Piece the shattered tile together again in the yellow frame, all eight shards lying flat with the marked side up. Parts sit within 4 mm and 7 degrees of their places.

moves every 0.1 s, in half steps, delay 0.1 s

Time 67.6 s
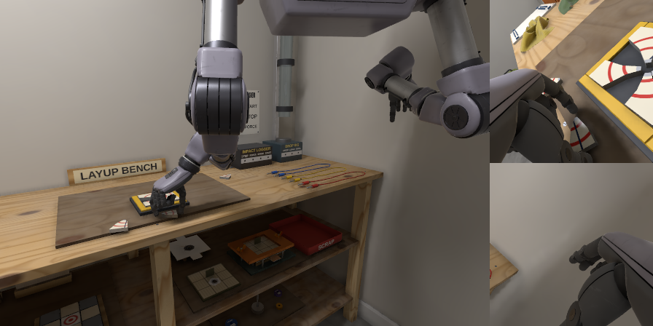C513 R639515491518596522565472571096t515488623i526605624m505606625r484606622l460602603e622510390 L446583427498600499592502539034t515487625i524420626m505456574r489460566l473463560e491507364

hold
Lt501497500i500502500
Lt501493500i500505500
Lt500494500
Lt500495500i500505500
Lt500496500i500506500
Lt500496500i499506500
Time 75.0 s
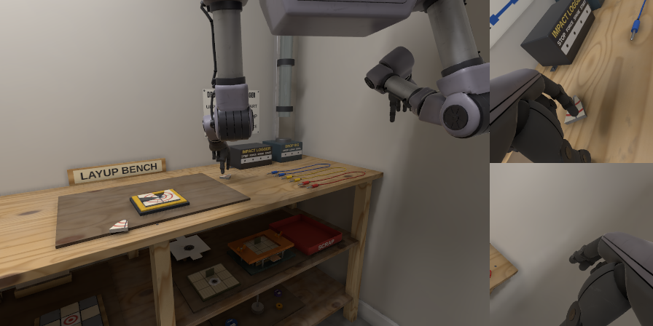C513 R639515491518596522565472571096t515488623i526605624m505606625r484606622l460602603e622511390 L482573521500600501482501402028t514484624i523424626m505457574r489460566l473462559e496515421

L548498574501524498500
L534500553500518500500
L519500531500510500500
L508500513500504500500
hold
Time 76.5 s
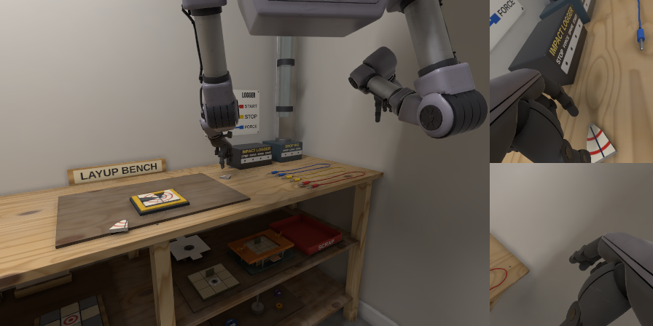C513 R628515491518596522565472571096t515488623i526605624m505606625r484606622l460602603e610511390 L480573536501600501466501406028t514484624i523424626m505457574r489460566l473462559e486511436

hold
hold
hold
L500512500t500503500i500497500
L498524499t501506500i501493500
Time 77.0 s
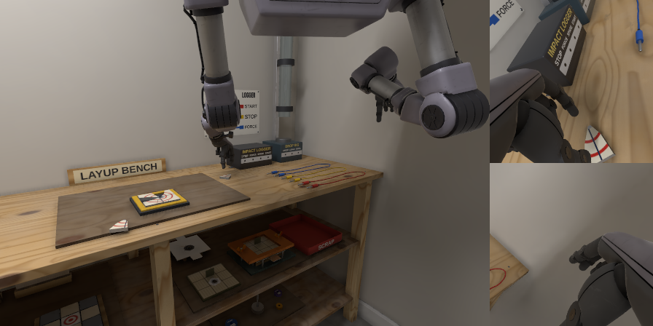C513 R628515492518596522565472571096t515488623i526605624m505606625r484606622l460602603e611510390 L481574536501600501466501406029t514484624i523424626m505457574r489460566l473462559e486511436

L498530499t501509500i501491500
L498534499
L499534502
L499530502
L500522500
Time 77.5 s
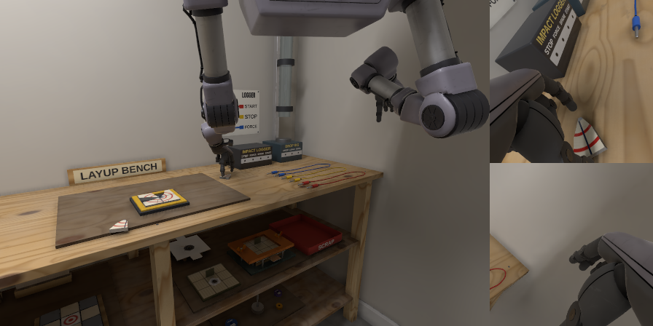C513 R628515492518596522565472571096t515488623i526605624m505606625r484606622l460602603e611510390 L480583536501600501466501406042t515493625i524415626m505457574r489460566l473462559e485510438

L500514500
L500508500
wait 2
Lt500498500i500502500
Lt500494500i500505500
Lt500495500i500505500
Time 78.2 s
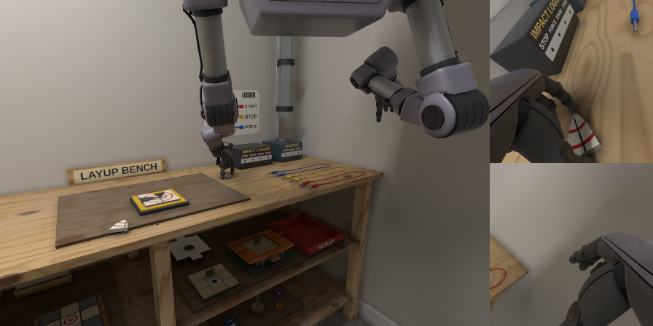C513 R628515492518596522565472571096t515488623i526605624m505606625r484606622l460602603e611510390 L480585536501600501466501406039t515491625i524417626m505457574r489460566l473462559e485510439

Li500505500
Lt500498500i500505500
Lt500498500i500505500
Lt500502500i500500501
Lt500498500i500503500
Lt500492500i499508499m500500497r500500498l500500498
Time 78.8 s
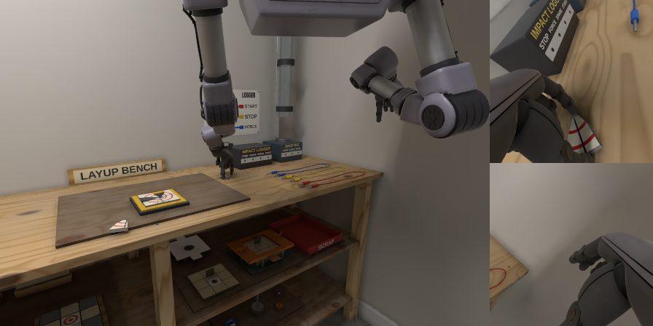C513 R628515492518596522565472571096t515488623i526605624m505606625r484606622l460602603e611510390 L480585536501600501466501406034t515489625i523422626m505457574r489460566l473462559e485510439

Lt500487499i499513498r500500497
L500498500m500500497r500500497l500500497
L500486500t501487498i499513497m500500497r500500497
L499470497m500500497r500500497l500500498
L494456492501502498500t503488499i499512498m500500497r500500497l500500498
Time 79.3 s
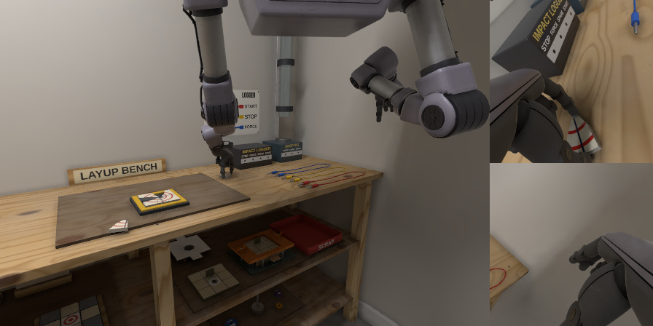C513 R628515492518596522565472571096t515488623i526605624m505606625r484606622l460602603e611510390 L480581536500600501466501406031t514487624i523425625m505456569r489459561l473462556e485510438

L487448481501506498500m500500497r500499497l500500498
L470456457500510500500
L456472434500516500500m500500497r500499497l500499498
L446488418500518500500
L440496412500518500500
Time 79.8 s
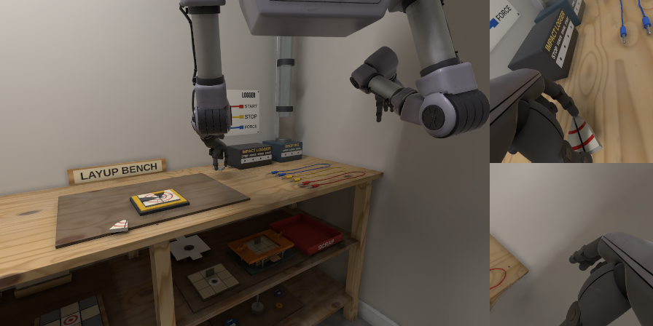C513 R628515492518596522565472571096t515488623i526605624m505606625r484606622l460602603e611510390 L471572522501600502455502410031t515487625i523424626m505456565r488458557l473462553e478515423

L438502409498518499500m500499498r500499499l500499499
L437502407498518499500
L438500409501518498500
L439500407499518497500l500499499
L440502412498518499500
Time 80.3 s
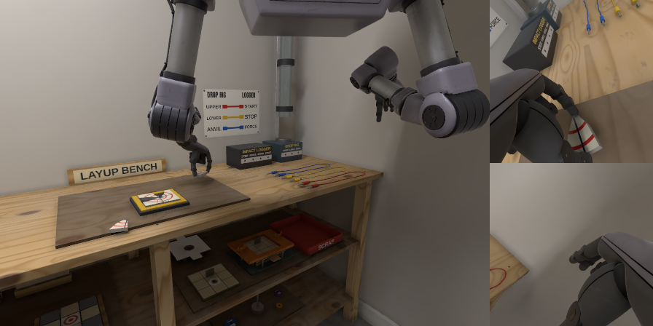C513 R628515491518596521565472571096t515488623i526605624m505606625r484606622l460602603e611510390 L454572496501600502441502420032t515487625i523424626m505455563r488457556l472460551e455513400

L439502414500518500500
L438500409501516498500
L438500409501516498500
L440500412498518499500
L440500412498518499500
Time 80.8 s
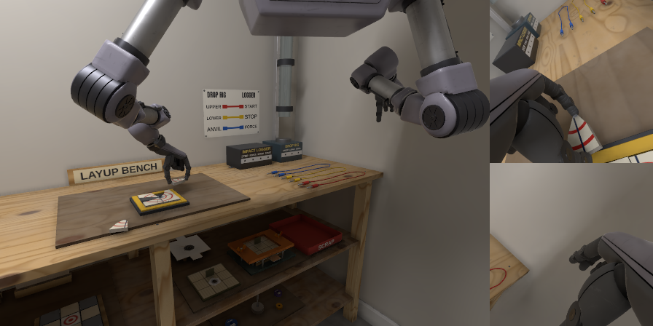C513 R628515491518596522565472571096t515488623i526605624m505606625r484606622l460602603e611510390 L438572472502600501428502431032t515487625i523424626m505455563r488457556l472460551e428496381

L438504409500518500500
L442508412500518500500
L453510429501514498500
L464514447499510497500
L480514471498506499500
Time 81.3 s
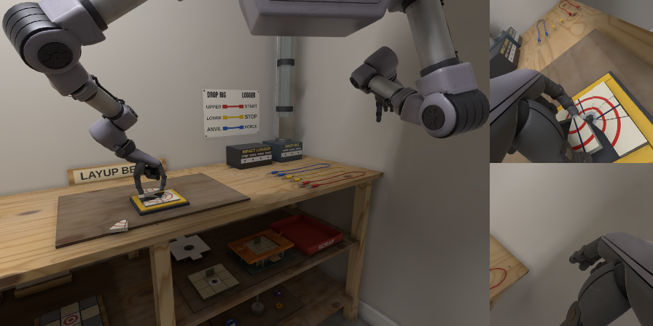C513 R628515491518596522565472571096t515488623i526605624m505606625r484606622l460602603e611510390 L423574451502600501419503442032t515487625i523424626m505455563r488457556l472460551e411476376

L493512489500504500500
L499506497
hold
hold
L502502501497498501500
